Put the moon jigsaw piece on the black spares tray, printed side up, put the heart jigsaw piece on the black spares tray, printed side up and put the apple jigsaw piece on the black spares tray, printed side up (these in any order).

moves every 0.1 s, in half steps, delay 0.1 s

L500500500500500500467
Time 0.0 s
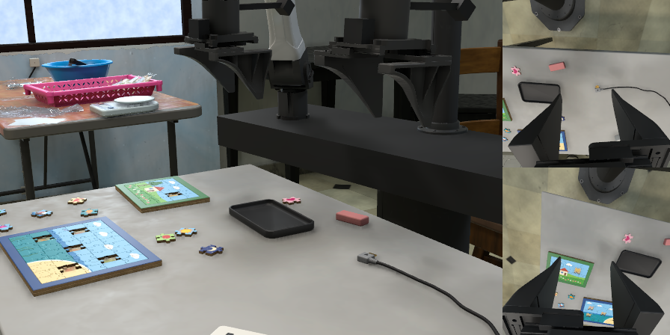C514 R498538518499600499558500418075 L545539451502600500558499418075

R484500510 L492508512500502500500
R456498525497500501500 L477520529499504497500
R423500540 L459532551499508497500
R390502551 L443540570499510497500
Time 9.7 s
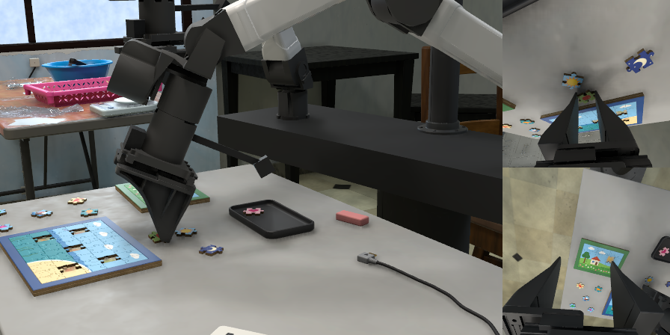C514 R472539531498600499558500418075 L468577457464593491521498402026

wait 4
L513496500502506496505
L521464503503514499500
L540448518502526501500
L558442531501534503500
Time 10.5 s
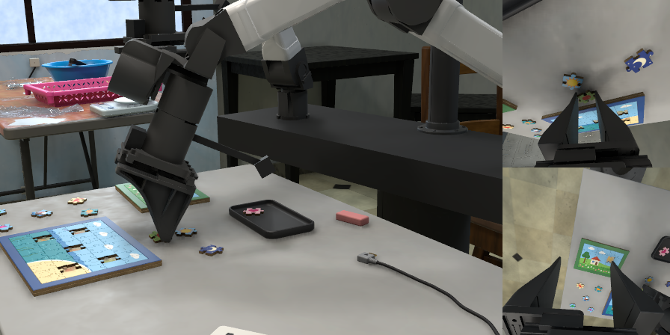C514 R472539531498600499558500418075 L469576457464593492518499402026

L581450535502540505500
L593464541502542505500
L605482545503544504500
L608494544502544501500
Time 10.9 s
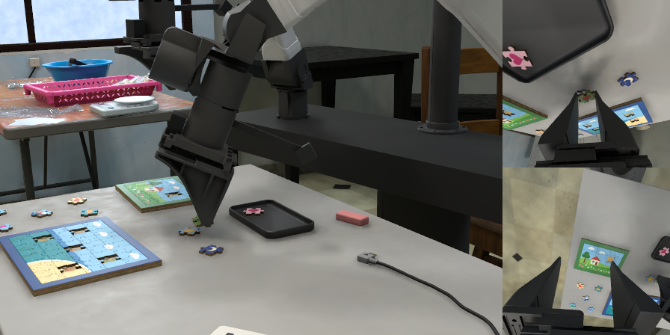C514 R472539531498600499558500418075 L479570461462593499500499400026

L603498539503542499500
L592496534503542499500
L575494530502540501500
L557494525501536503500
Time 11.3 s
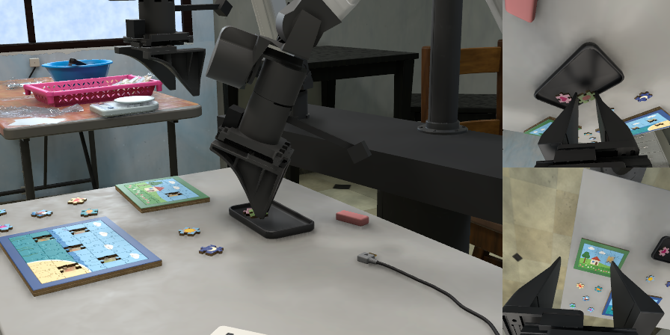C514 R472539531498600499558500418075 L499570468464593511473501404026

L533494518502526505500
hold
L503492508
hold
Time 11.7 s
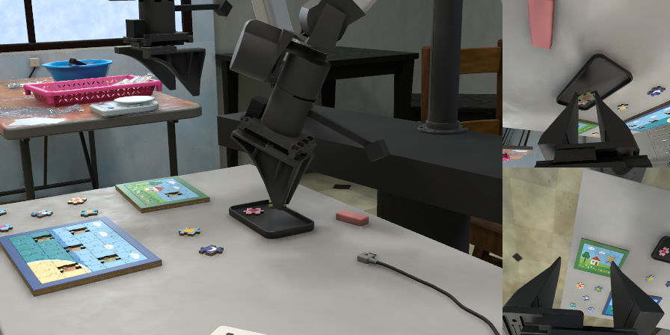C514 R472539531498600499558500418075 L507571471466593517459502409026

L491492505
L483508503501500503500
L477524502503500504500
L485540504503500499500
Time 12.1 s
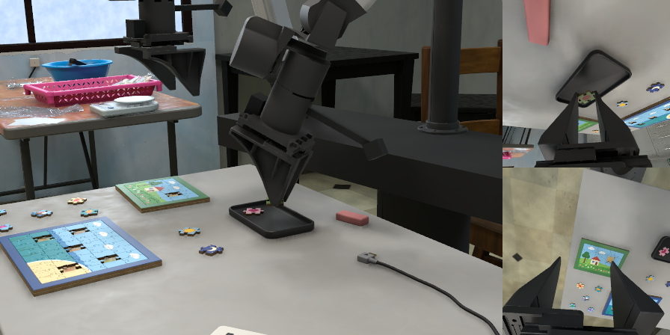C514 R472539531498600499558500418075 L508571471466593517458502409026

L497544505
L504536502502500496500
L504524502501500498510
L505518504501502498506
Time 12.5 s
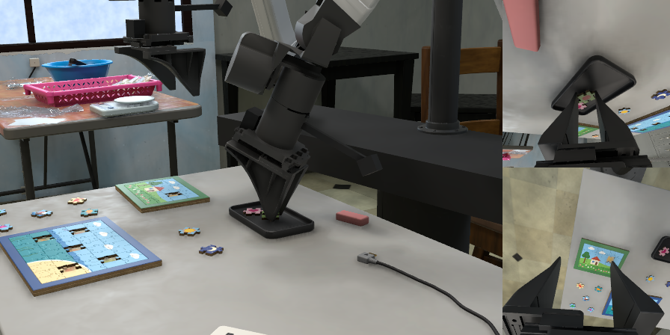C514 R472539531498600499558500418075 L506576471467593518458502409026

hold
L508518502502500496500
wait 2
L497480496501504498500
L487448485498506499510
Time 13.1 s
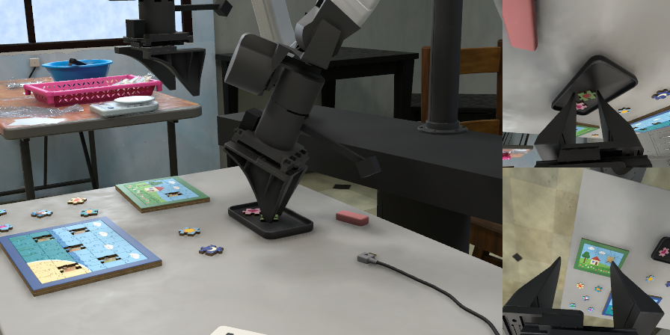C514 R472539531498600499558500418075 L506576471466592518458502409032

L469438463498510495500
L448446439498512490500
L429466418496514489500
L425490408495516487500
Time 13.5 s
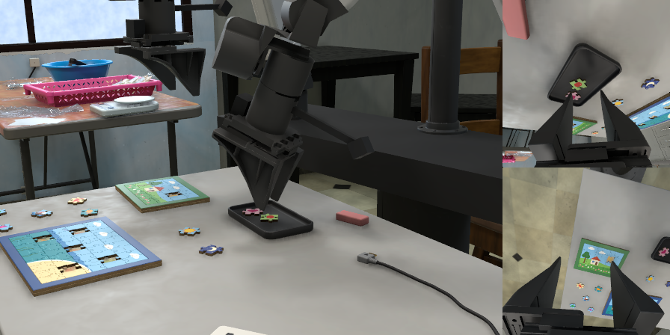C514 R472539531498600499558500418075 L502569466471594518454503411042

L434506408496518485500
L443514412496516485500
L455524429495516487500
L466528448494514490500
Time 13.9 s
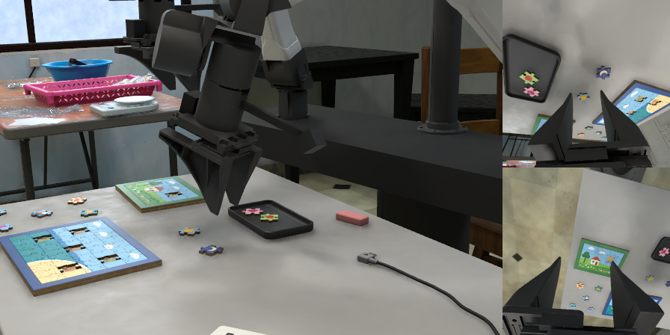C514 R472539531498600499558500418075 L490568451480596517446504416042

L480526468496510494500
hold
L495510491498502499500
L497506492
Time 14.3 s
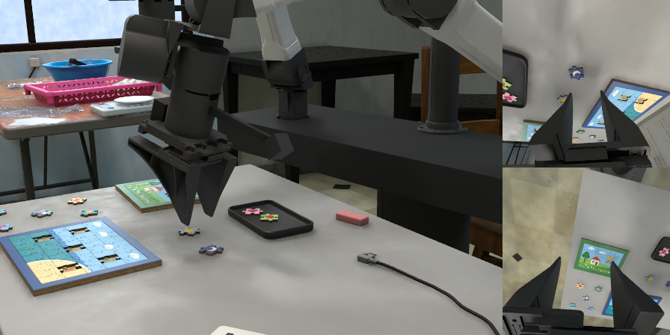C514 R472539531498600499558500418075 L485571445486598517441505420042

L495504491
L498504499497500505500
L508512506497500505500
L519514507
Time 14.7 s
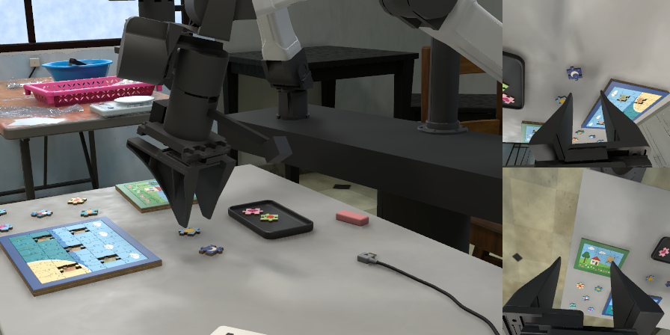C514 R472539531498600499558500418075 L484571445484597516440504420042

hold
hold
hold
L495506502501500498500
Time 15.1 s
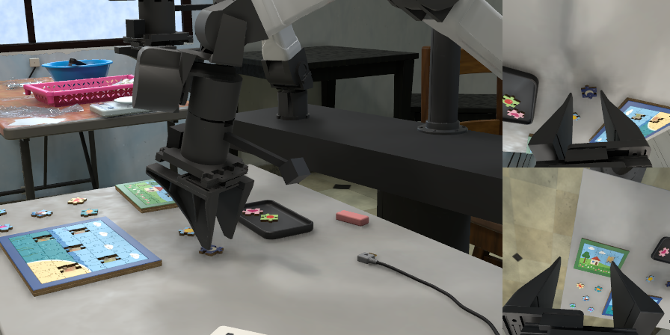C514 R472539531498600499558500418075 L487574446485598516440504420042

L488520503
L484526501
L487528498
L496528500501500498500
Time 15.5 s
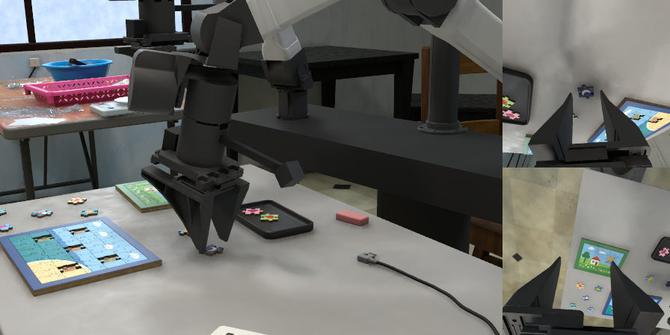C514 R472539531498600499558500418075 L485575446485598516440504420042

L503528504502500496500
L503520504
L503520504502500496460
L503520504502500496460
